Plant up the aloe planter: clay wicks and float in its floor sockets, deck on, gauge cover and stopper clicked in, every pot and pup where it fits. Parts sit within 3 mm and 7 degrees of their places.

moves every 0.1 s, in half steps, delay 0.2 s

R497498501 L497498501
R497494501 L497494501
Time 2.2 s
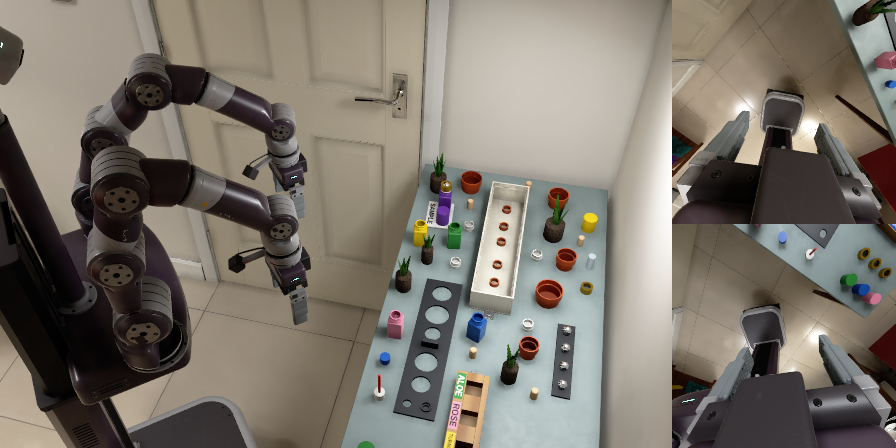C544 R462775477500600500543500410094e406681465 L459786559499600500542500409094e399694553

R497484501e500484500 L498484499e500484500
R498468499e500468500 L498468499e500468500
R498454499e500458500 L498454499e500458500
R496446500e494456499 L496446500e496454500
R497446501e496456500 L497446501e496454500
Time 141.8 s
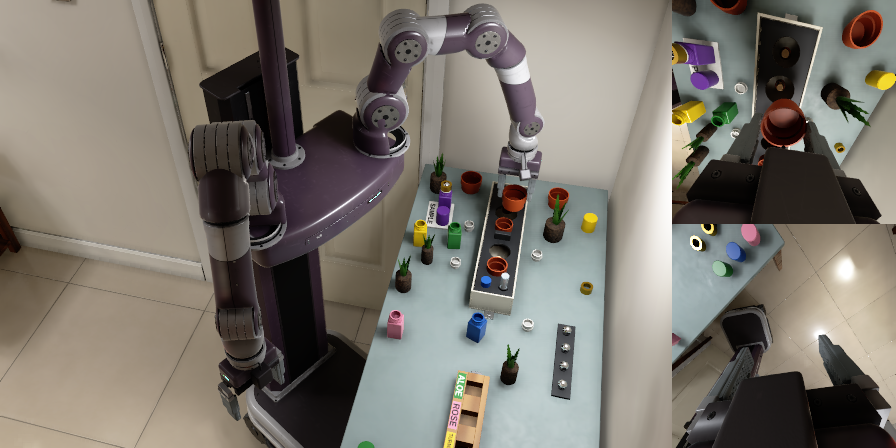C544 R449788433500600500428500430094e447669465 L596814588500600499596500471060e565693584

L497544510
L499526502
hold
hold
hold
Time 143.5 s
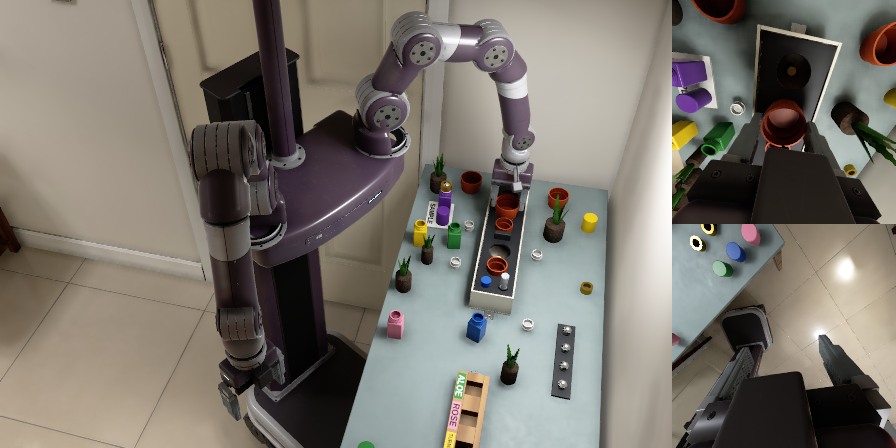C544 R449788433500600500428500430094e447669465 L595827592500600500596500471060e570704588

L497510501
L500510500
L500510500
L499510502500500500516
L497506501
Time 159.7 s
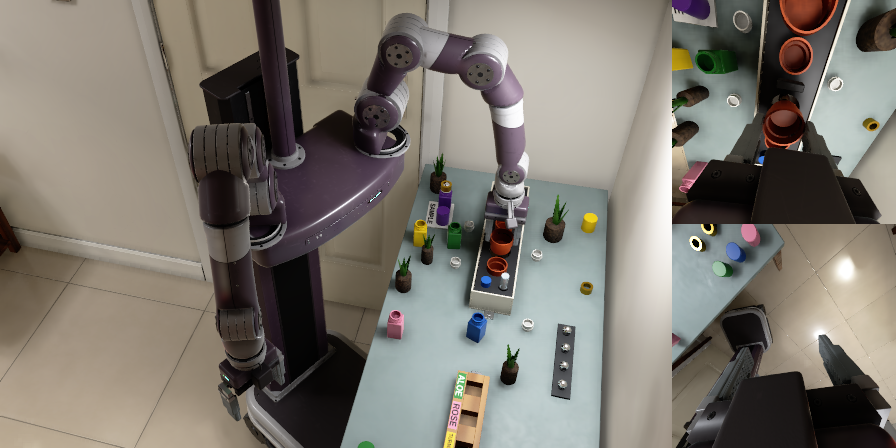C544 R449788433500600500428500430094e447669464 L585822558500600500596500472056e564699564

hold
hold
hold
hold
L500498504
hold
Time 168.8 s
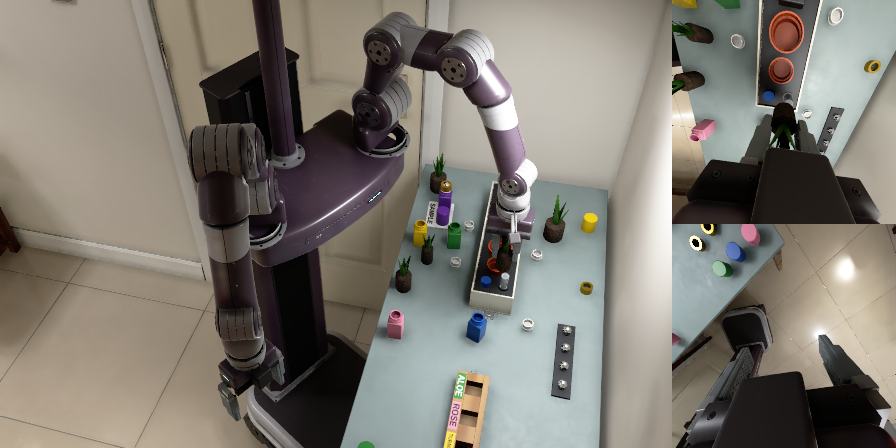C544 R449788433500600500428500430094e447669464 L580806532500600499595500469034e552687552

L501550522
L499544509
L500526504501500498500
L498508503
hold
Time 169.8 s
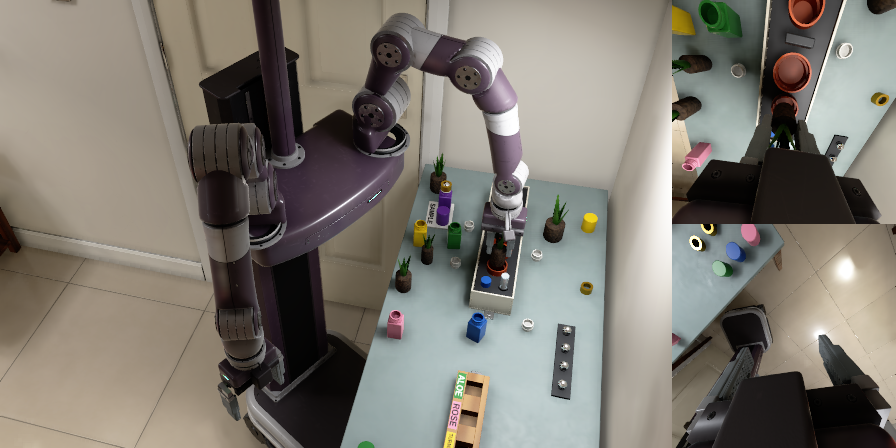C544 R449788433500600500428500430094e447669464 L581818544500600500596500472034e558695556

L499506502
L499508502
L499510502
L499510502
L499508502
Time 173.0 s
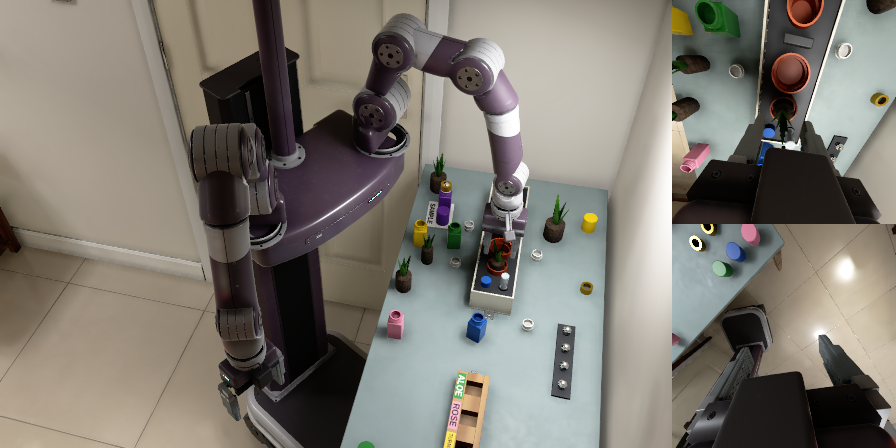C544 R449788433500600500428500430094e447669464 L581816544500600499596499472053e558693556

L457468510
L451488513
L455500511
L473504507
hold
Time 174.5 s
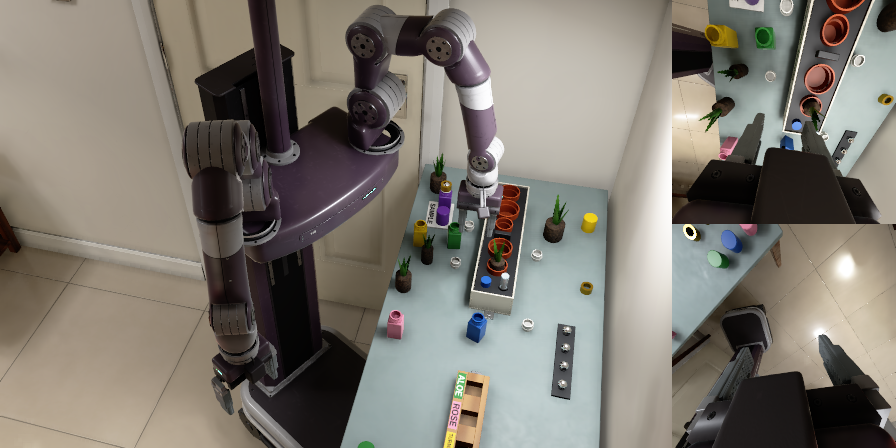C544 R443788438500600501428500431094e440668471 L565805551500600500596500472054e540682566

B475499499
hold
hold
hold
hold
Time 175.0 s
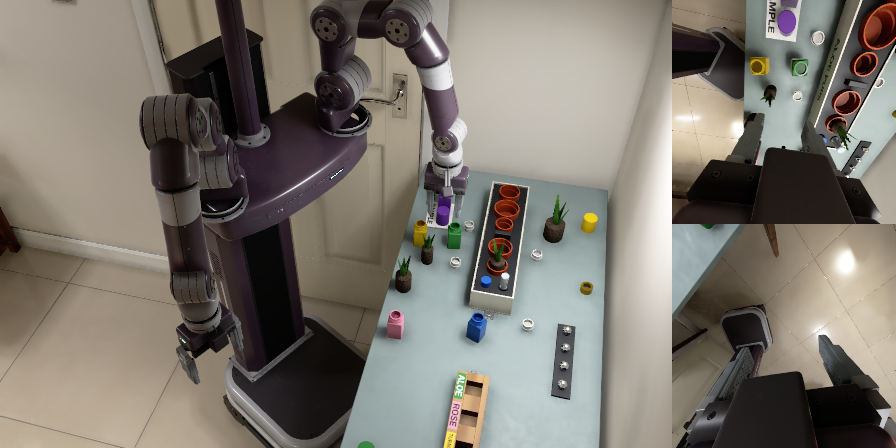C544 R428787452501600500428500431094e428669482 L550804565501600499596499472054e529682577

hold
hold
hold
hold
hold
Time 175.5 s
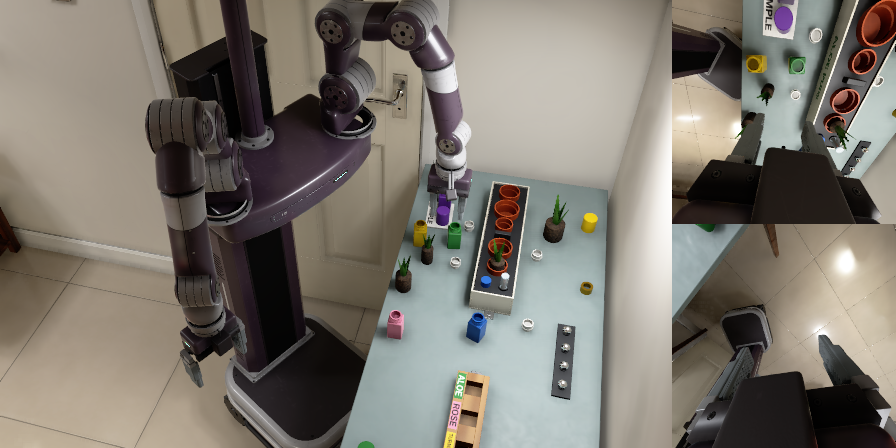C544 R430787451500600500428500431094e428669482 L552804564500600500596500472054e529682577

hold
L485518505
L470538508
L459554511
L457560510
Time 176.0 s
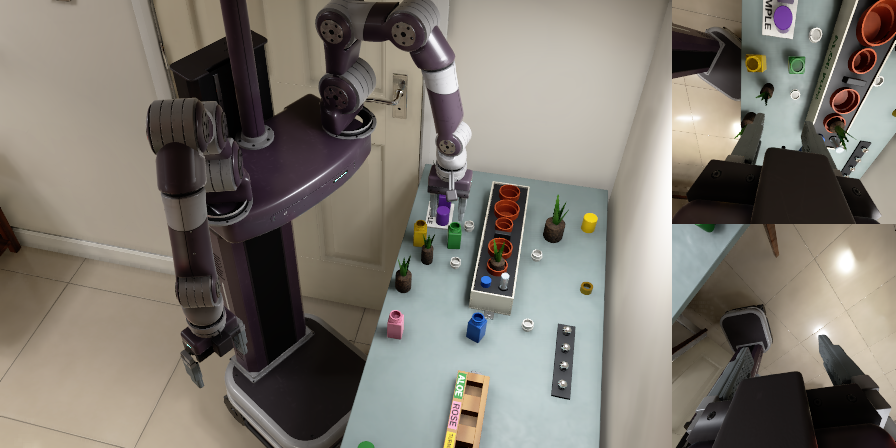C544 R430788451500600500428500431094e428669482 L551806564500600500596500472054e529683576

Re501500498 L464552509e503542488
Re499500497 L475536507500498500500e493532496
L486516504e493516500
L494504503500500500500e497504501
Le500500500
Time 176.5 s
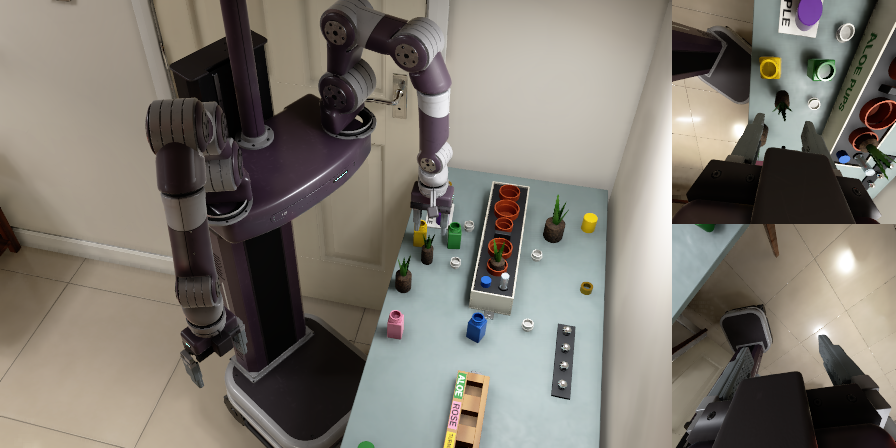C544 R430788451500600500428500431094e428669482 L542819566500600500596500472054e531693573

hold
hold
Re501500498 L500522504500494500500e502524501
Re502500497 L500548507500488500497e515546495
L501568505498484499500e540562479
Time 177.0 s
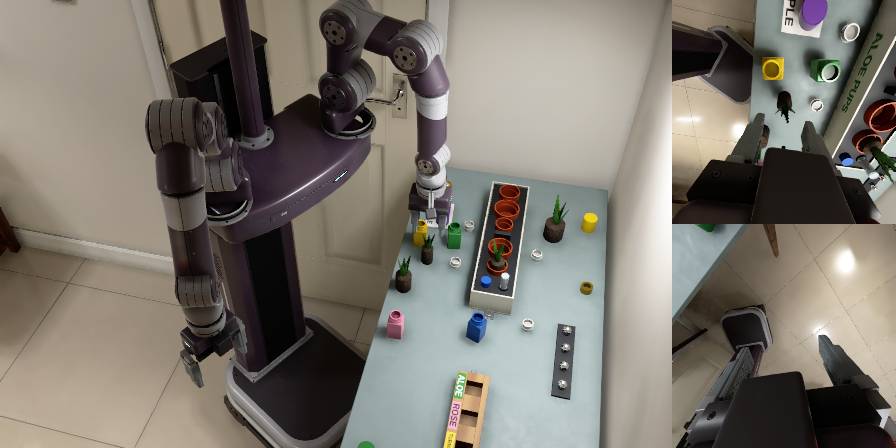C544 R430788451500600500428500431094e428669482 L541820566500600500596500472054e530694573

Re500498500 L501572503498484499500e547566472
Re501500498 L502560501498490499497e533558480
L502542501
L499522502498500499497
hold
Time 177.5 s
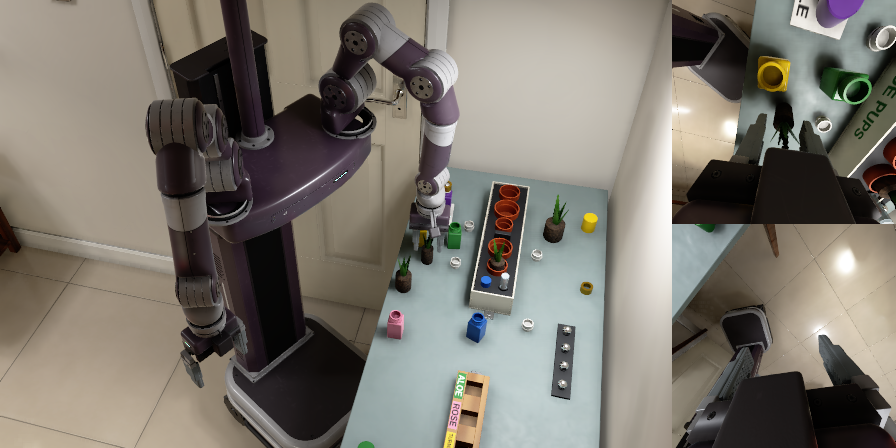C544 R430788451500600500428500431094e428668481 L541837566500600500599500483048e538708569

L499500502500500500497
hold
L500500500500500500497
hold
L501498503500500500497
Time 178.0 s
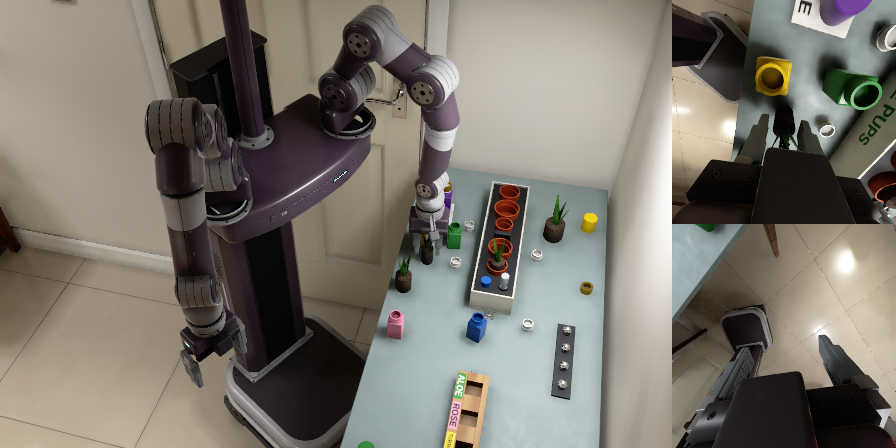C544 R430788451500600500428500431094e428668481 L541839566500600500599500483039e539711568

hold
L499498502498500499497
hold
L499498502500500500497
hold
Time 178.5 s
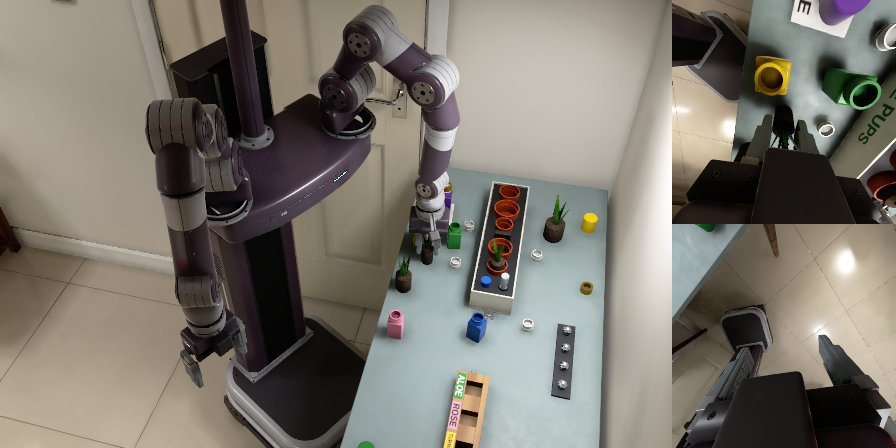C544 R430788451500600500428500431094e428668481 L541839566500600500599500483033e539711568

L499500502500500500497
hold
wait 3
L499474502
Re499500502 L499444502e491446504
Re498500503 L498418503e494420503
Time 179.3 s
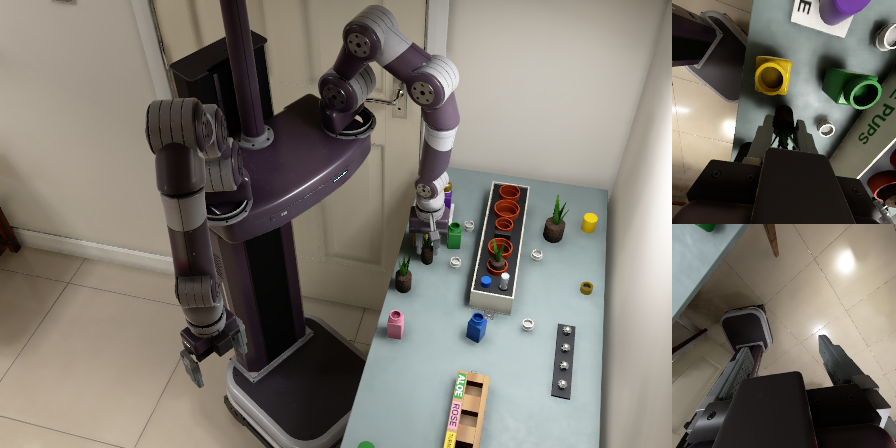C544 R430788451500600500428500431094e428668481 L541839566500600500599500483031e539711568

Re498500503 L498406503e496408502
Re499500502 L502408504e495410504
Re499500502 L509420505e495422509
L531436511502502501500
L558452515502504501500
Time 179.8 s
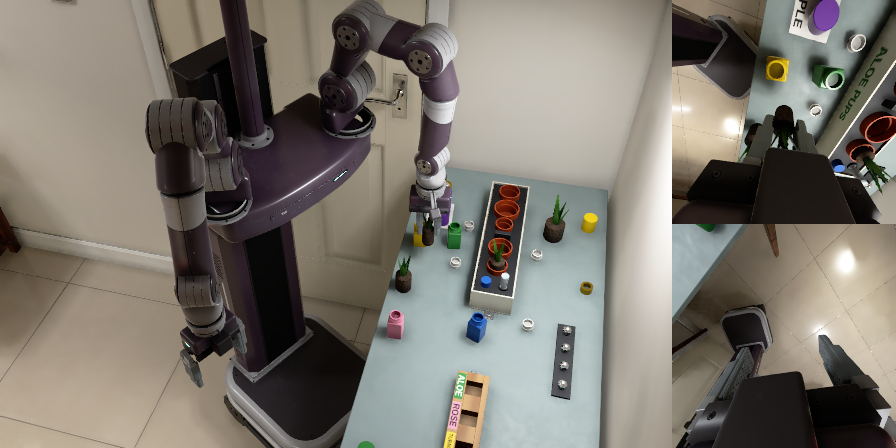C544 R430788451500600500428500431094e428669482 L541819566500600499599499483031e537692570

L570470520500506500500
L572482519
L570490520500504500500
L559494518500504500500
L545498514
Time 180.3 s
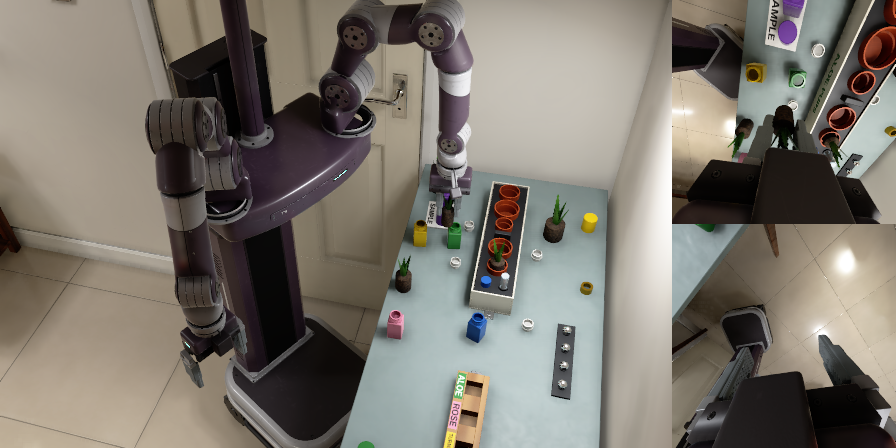C544 R430788451500600500428500431094e428669482 L555808570500600500598500480031e542682576

L538498510501502498500
L538498510501504498500
L543500513
L563504518500504500500
L585508524500506500500
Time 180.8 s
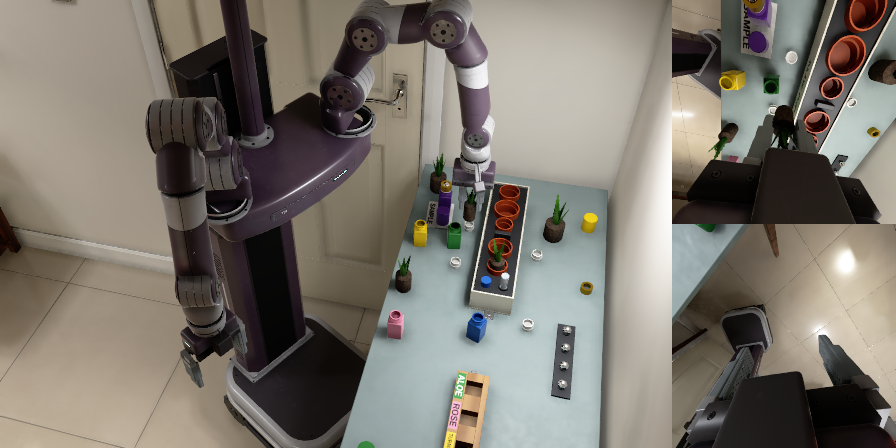C544 R430788451500600500428500431094e428669482 L568808573500600500597500477031e547683580

L590522525500506500500
L580534521500506500500
L552540514
L524536507
L503522502
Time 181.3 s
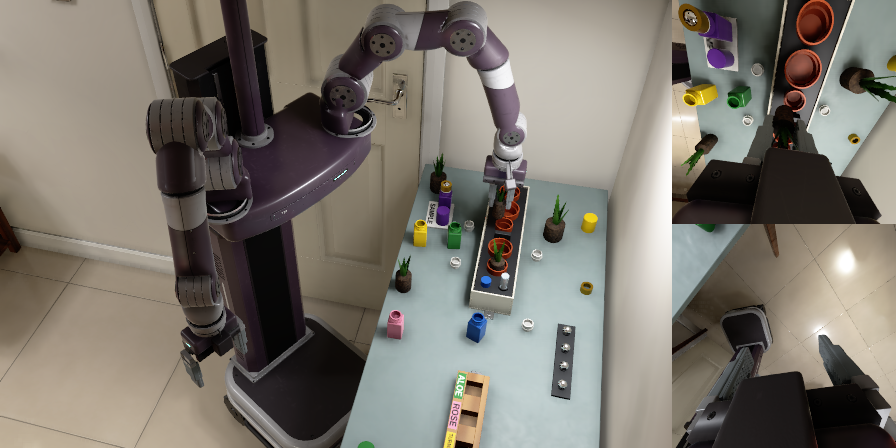C544 R430788451500600500428500431094e428669482 L588812578499600500596501473031e557692584

hold
hold
L499498502
hold
hold
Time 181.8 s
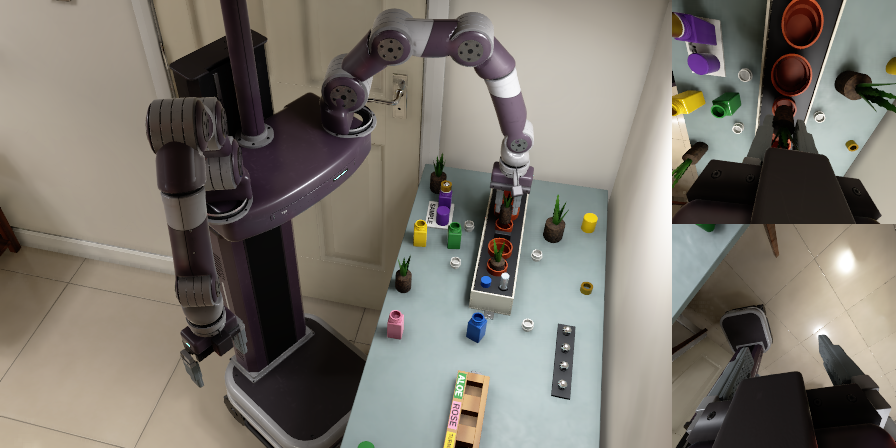C544 R430788451500600500428500431094e428669482 L591818578499600500596501472031e560698584

L500500500
L498504499
L497508501
L499508502
L499508502
L499510502
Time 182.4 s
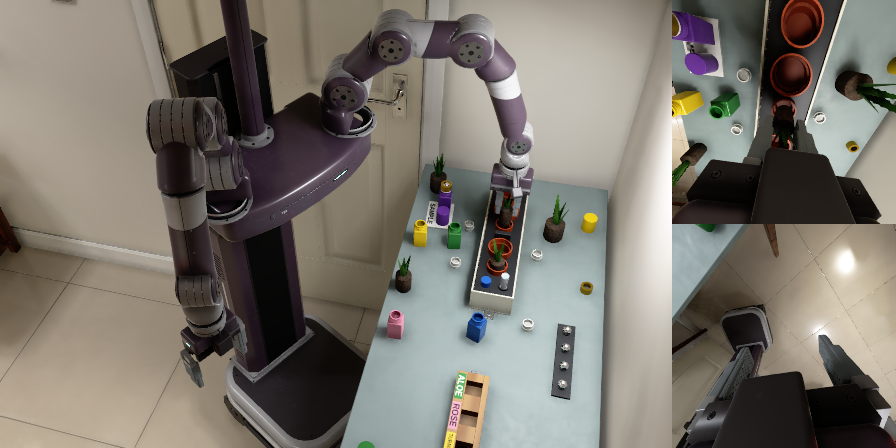C544 R430788451500600500428500431094e428669482 L591819578500600500596500472031e560699584

L497510501
L497508501
L499508502
L499508502
L499510502
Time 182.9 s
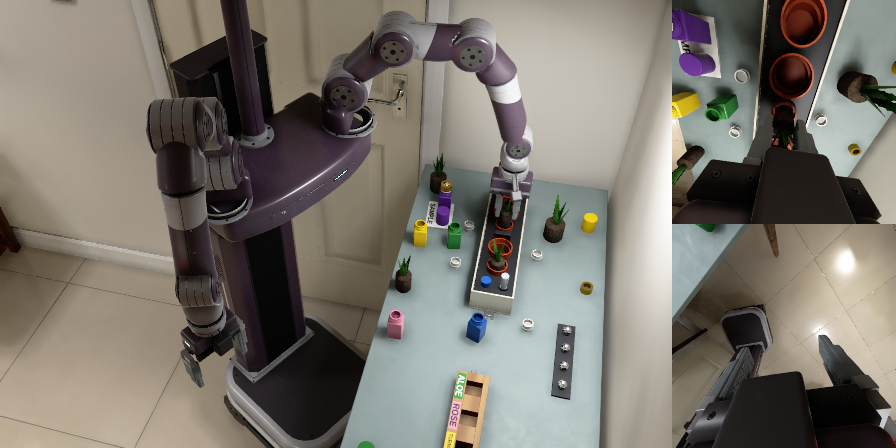C544 R430788451500600500428500431094e428669482 L591822578499600500596500472031e561701584

L500510500
L500508500
L497508501
L497508501
L499508502
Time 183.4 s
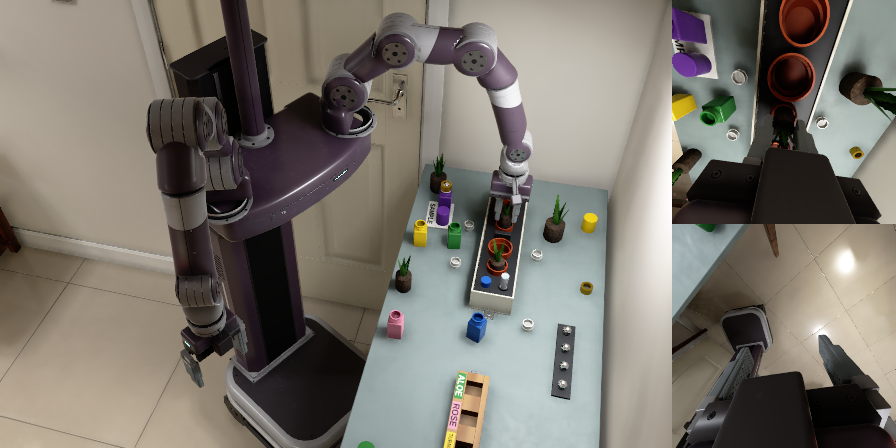C544 R430788451500600500428500431094e428669482 L591825578500600500596500472031e562703584

L499508502
L499510502
L497510501
L499508502
L499508502500500500515
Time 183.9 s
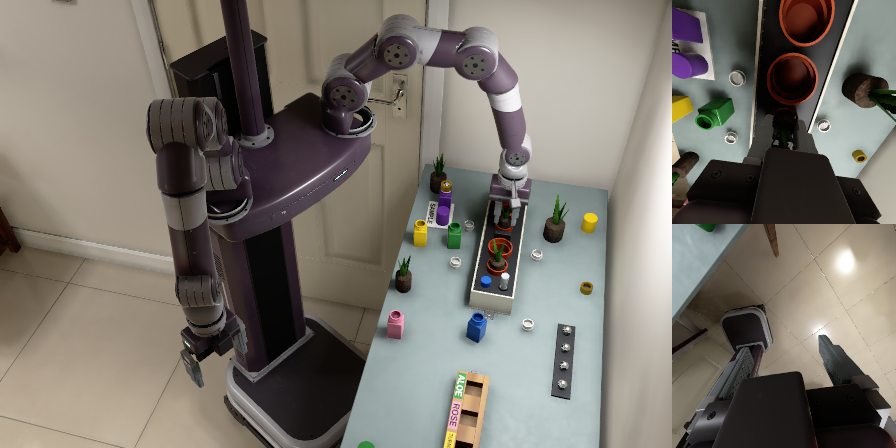C544 R430788451500600500428500431094e428669482 L591828578499600500596500472031e563706584

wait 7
L497498501
hold
hold
hold
L497472501
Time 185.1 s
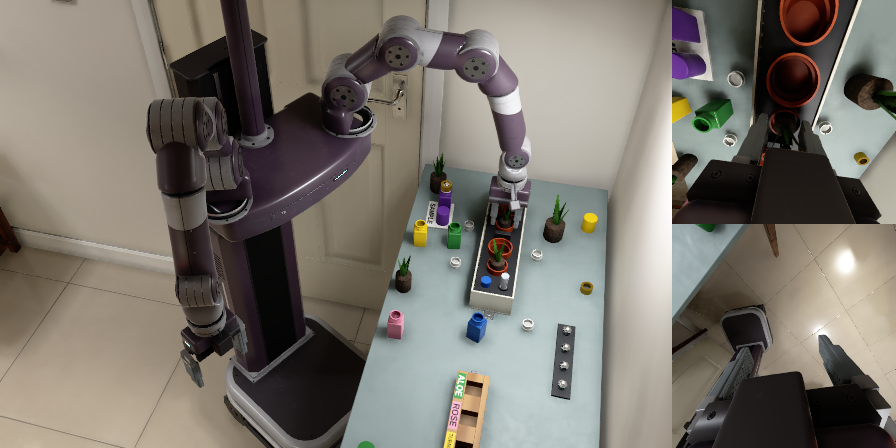C544 R430788451500600500428500431094e428669482 L591829578499600500596501472046e564707584

L497442501
L499418502
L496412500500500500518
L483426493
L467446485500500500500
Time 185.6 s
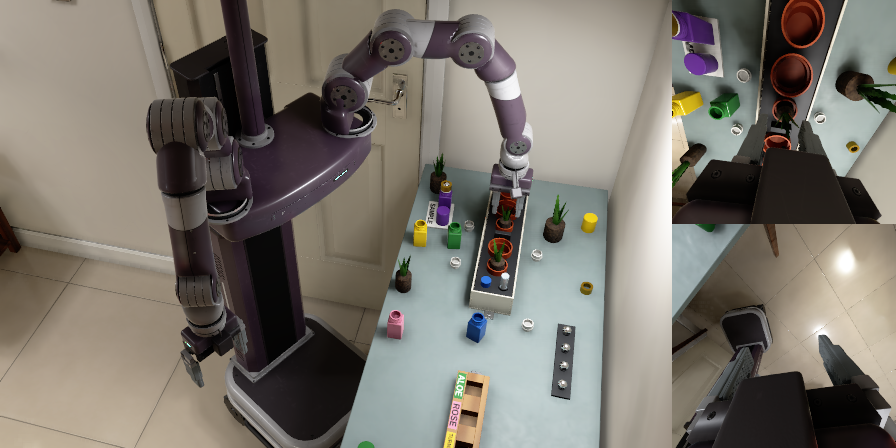C544 R430788451500600500428500431094e428669482 L591817578500600500596500472046e560699584

L440468472
L417484459
L404498454
L401506452
L401510452
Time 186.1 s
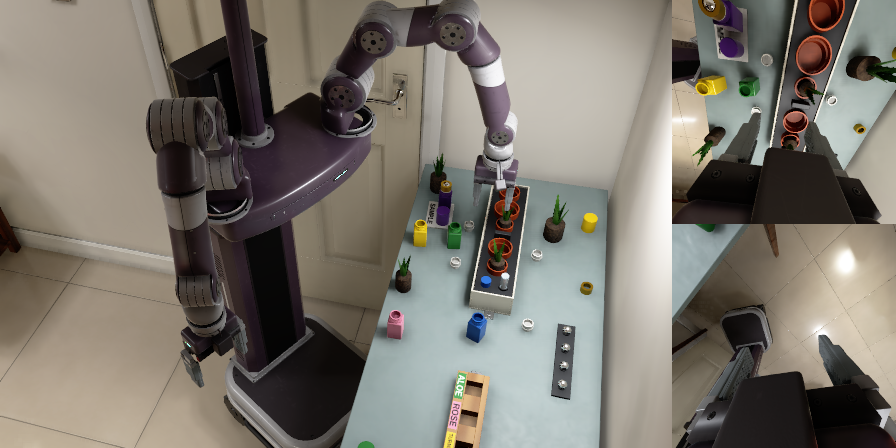C544 R430788451500600500428500431094e428669482 L577807571501600500596499472064e551686581

L401512452
L400512453
Re501500498 L400512453e448504451
Re502500497 L401512452e433508456
Re500500496 L401514452e425512461
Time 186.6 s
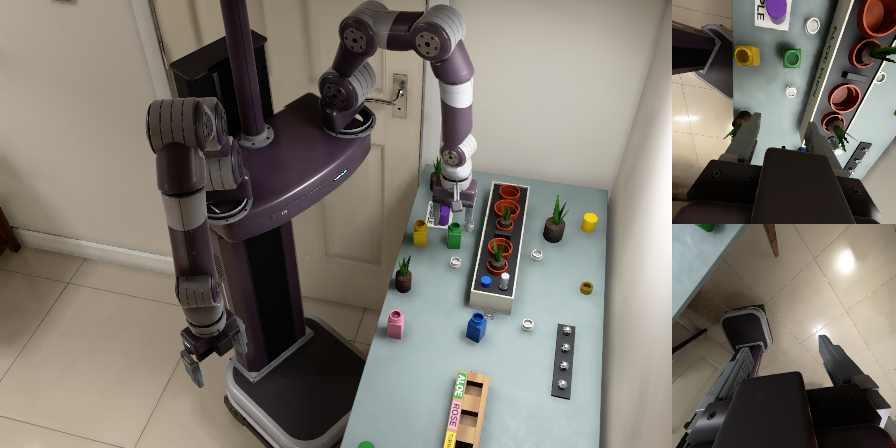C544 R430788451500600500428500431094e428669482 L552809559500600500596500472064e540683568

Re500500496 L403516453e425516461
Re500500496 L410518457e431518464
Re500500496 L433520468498500499500e446520473
L457520479e465520484
Re501502503 L478514490e483514490
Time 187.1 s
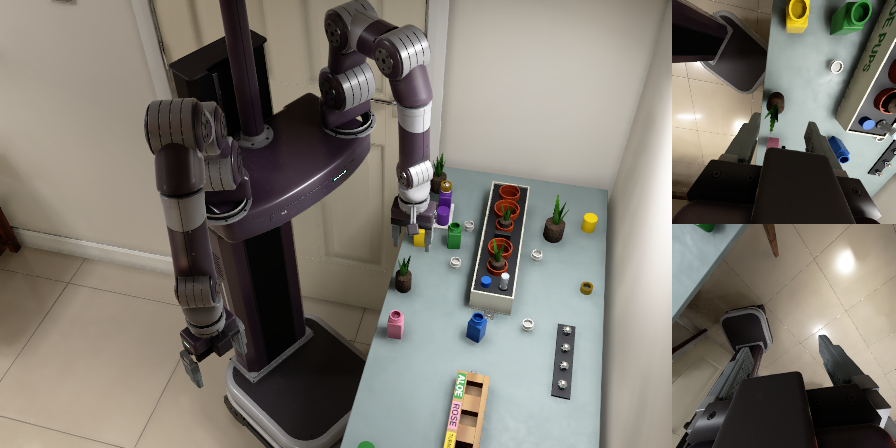C544 R430788451500600500428500431094e428668481 L528814547500600500596500472064e522687558

hold
hold
hold
hold
hold
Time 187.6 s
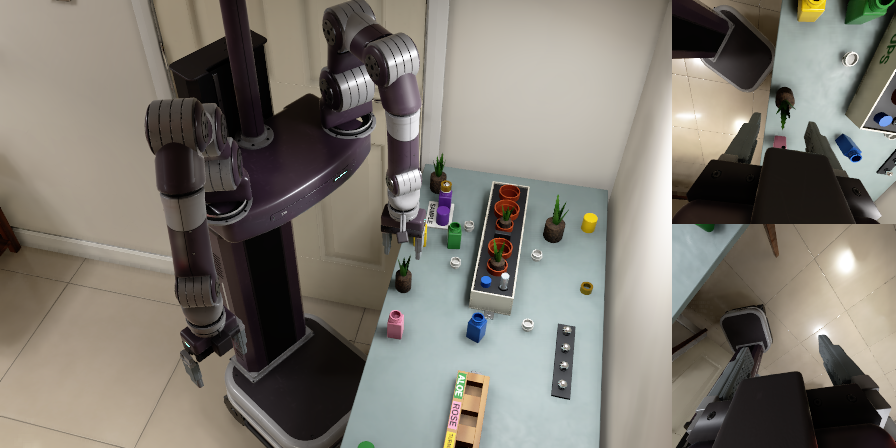C544 R430788451500600500428500431094e428668481 L524816544501600500596499472064e517690556

hold
L501500503
hold
hold
L501498503
hold
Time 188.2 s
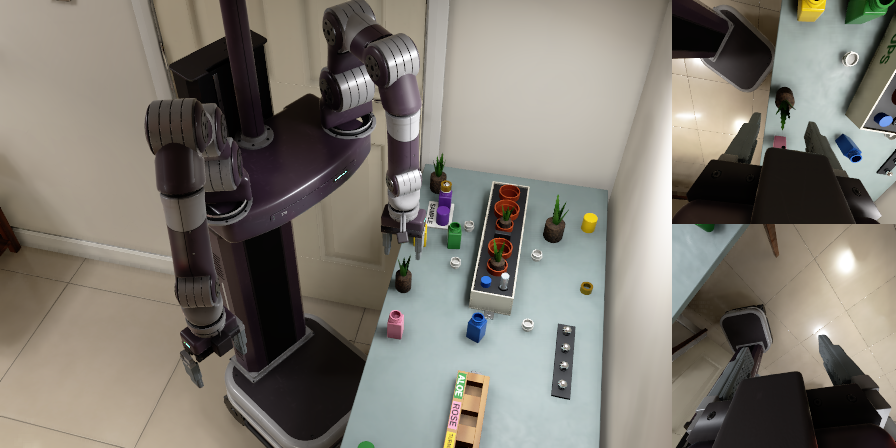C544 R430788451500600500428500431094e428668481 L524816544501600500596499472064e517690556

L502514504
L503542506
L503568506499502502497
L502584504499502502496
L502582501500502500497
L499564502
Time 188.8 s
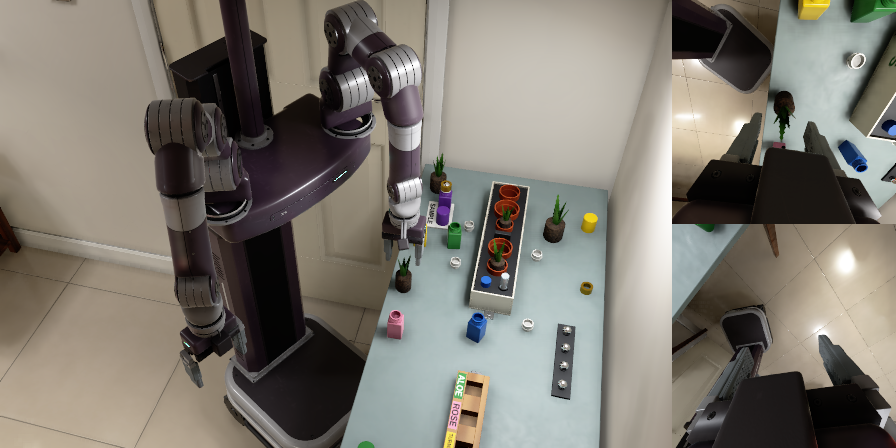C544 R430788451500600500428500431094e428668481 L525824545500600500596500472061e520698554

L498538503498500499497
L498516503
L502504501498500499497
hold
L502498501500500500497
